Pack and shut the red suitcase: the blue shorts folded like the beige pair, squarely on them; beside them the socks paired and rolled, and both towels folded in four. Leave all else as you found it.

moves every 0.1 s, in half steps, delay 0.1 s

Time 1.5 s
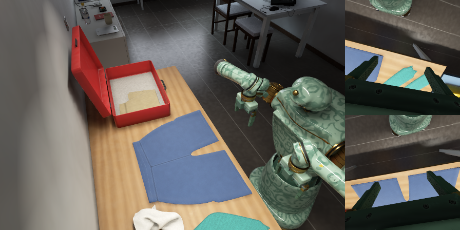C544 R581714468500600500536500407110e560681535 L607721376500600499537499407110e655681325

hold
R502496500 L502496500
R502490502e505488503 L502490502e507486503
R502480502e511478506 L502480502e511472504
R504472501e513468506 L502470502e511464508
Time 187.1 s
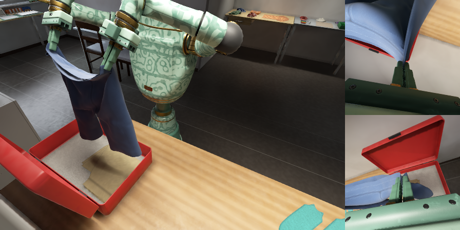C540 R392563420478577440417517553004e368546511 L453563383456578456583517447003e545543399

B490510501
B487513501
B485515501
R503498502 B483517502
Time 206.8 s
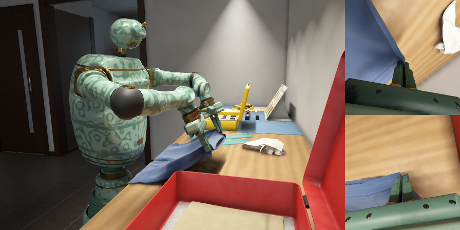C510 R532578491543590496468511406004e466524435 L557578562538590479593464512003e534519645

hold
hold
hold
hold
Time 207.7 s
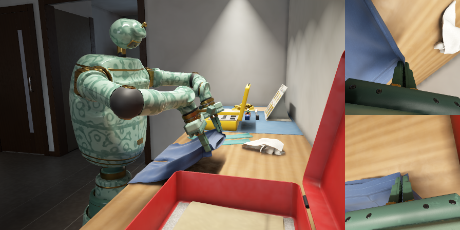C510 R533578491543590496468511406004e466524435 L557578563538590479593464512003e534519645

R513506495 L514506497500498500500
R527514492 L528512494
R535518489 L535516492500496500500
R535516489 L535516492
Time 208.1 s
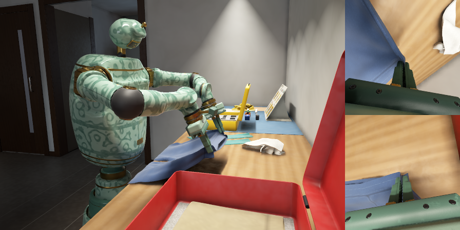C510 R535579490543590496468511406004e467524436 L560579562538590480593464513003e534520644

R534516491 L534516493499496499500
R534516491 L534516493497496500500
R534516491 L532516492
R534516491 L535516492499496499500
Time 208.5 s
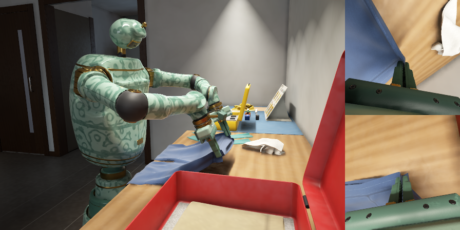C510 R543583488542590496468511406004e470527438 L567583560538590480592465516003e535522642

R532518489 L535516492499496499500
R534518491 L535516492500496500500
R534516491 L532516492500496500500
R534516491 L534516493499496499500
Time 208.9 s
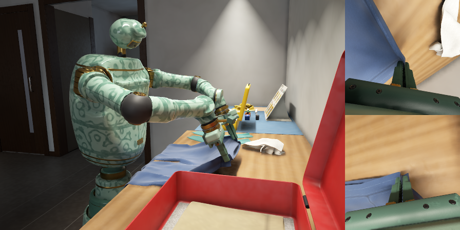C510 R550587487542591496468511406004e472529441 L575587559538590480592466519003e536525638

R534516488 L534516493497496500500
R534516491 L535516492
R534516491499500499500 L534516491500496500500
R534518491 L534516493499496499500
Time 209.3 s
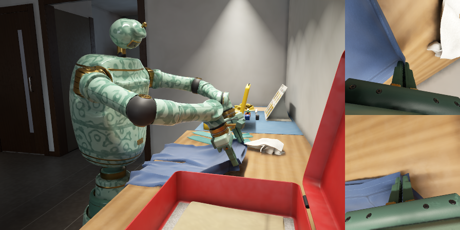C510 R558591485542591497468511406004e476531445 L582591557538590480592467522003e537527635

R534518488 L534516493499496499500
R532516489 L534518493499496499500
R532516489 L534518491500496500500
R535516489 L534516493500496500500
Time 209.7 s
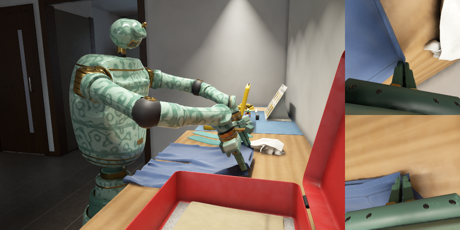C510 R565595483542591497468511406004e479534450 L589595555538590480591467525003e538529630

R535516489499500499500 L534516493497496500500
R534516491 L534516493497496500500
R532518489 L534516493499496499500
R531516488 L531516494500496500500
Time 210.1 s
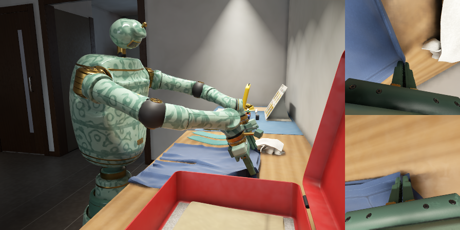C510 R572598481542590497468512406004e483536455 L597598554538590480591468528003e538532624

R518508492 L520510497
R506502497
hold
hold
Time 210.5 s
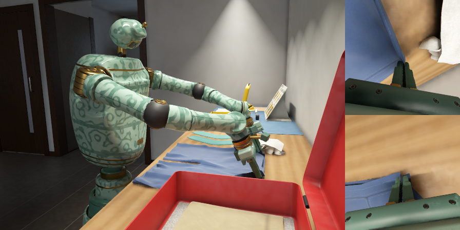C510 R577601480543590497468512406004e485537460 L601601553538591481590469529003e538533620

L501498501
hold
hold
hold
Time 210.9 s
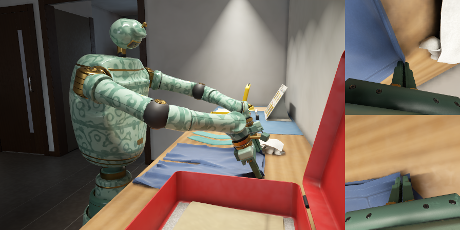C510 R577601480543590497468512406004e485537460 L601601553538590481590468529003e538533620

hold
R498504496 L500504503
R498510496 L502508504
R498512496 L502510504
R498512496 L500510506
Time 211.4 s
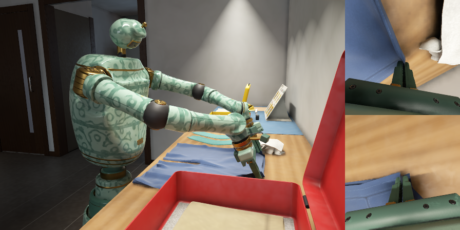C510 R577602480543590497468512406004e485537460 L601602553538590480590469529003e538534620

R497514494 L502512507
R497514494497500500514 L502510507
R497508489497500500506 L502506507
R495502485497502500515
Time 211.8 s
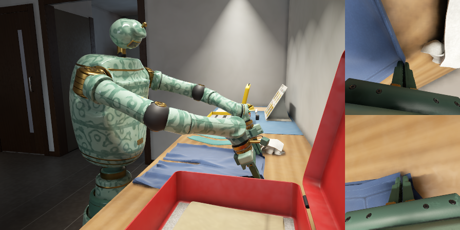C510 R577605479543590496468511406017e485539461 L601604554538590481590468529003e538535619

R495498490500500500500
R495498490500500500514
R497500492
R497500492500500500509
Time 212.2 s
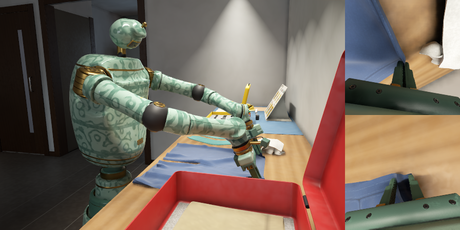C510 R576605477543590496468511406029e484539459 L601605554538591481590468529003e538535620

R495498490
R494494492
R493478493
R490462493
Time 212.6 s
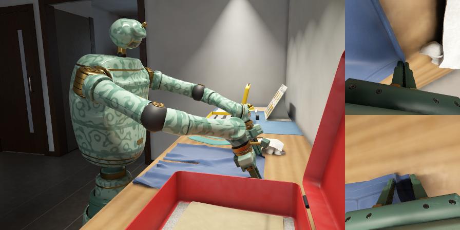C510 R575604475543590496468511406038e484539458 L601605554538591481590468529003e538535620

R489452495
R487452496
R489450497
R486450498500500503511
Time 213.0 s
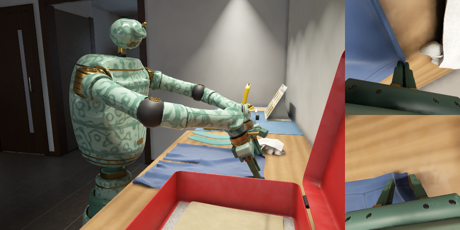C510 R573594473543590496468511406038e482534453 L601604554538590481590468529003e538535620

R468448502500500508500
R449446507500500514510
R439444509502498516500
R439444509502498518510
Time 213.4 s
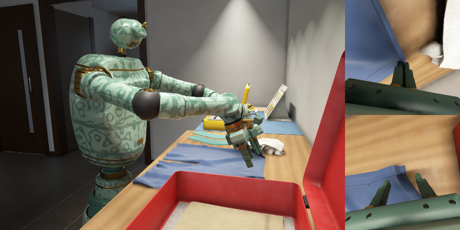C510 R565583474537593496468509406059e479527447 L601604554538591481590468529003e538535620

R439446509502500518500
R439444509502500518511
R439444509503500520500
R439444509502498521510
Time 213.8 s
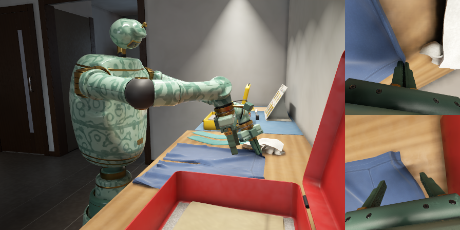C510 R552571476526597498467506406080e475518442 L601605554538591481590468529003e538535620

R439444509501498520500
R439442512502500518510
R438442510502500518500
R439442509502500518510
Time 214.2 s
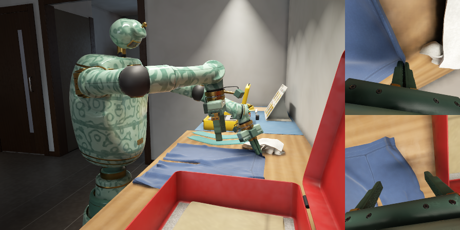C510 R539559478513599499467503406100e472509439 L601605554538590481590468529003e538535620

R439442509502500518500
R444446510502498518500
R463466507
R487488502500500506500
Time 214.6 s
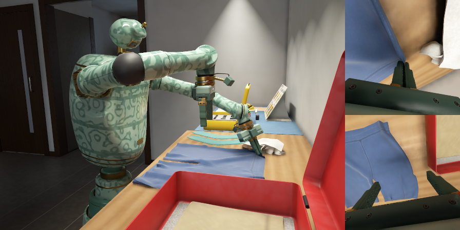C510 R527547480502600500468501405110e469501437 L601604554538590481590468529003e538535620

hold
hold
R519524488505502489500
R540548475511504474500
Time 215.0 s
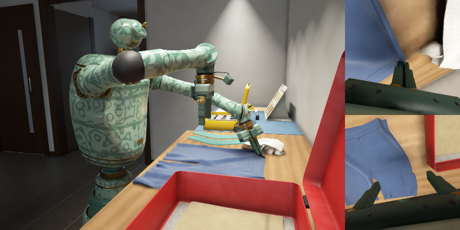C510 R527547479501600500468501405110e469500437 L601604554538591481590468529003e538535620

R550560468513504469500
R550558468513504469500
R550556468513504469500
R550556468513504469500
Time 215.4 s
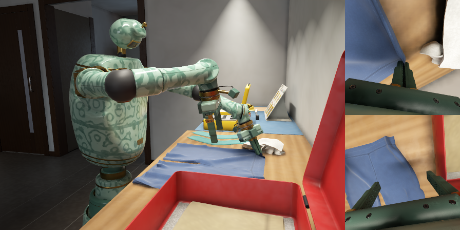C510 R538560473522597509467517407110e464511432 L601604554538591481590468529003e538535620

R550556468513504469500
R546552469512504470500
R529532481507504479500
R510510493
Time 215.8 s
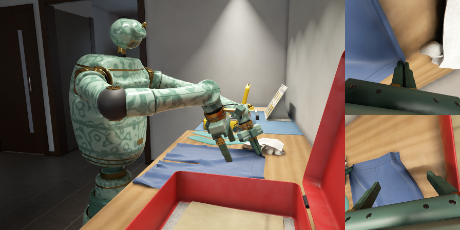C510 R548572466541590517469531410110e458523430 L601605554538591481590468529003e538535620

hold
R500500500501500499500
R500500500
hold
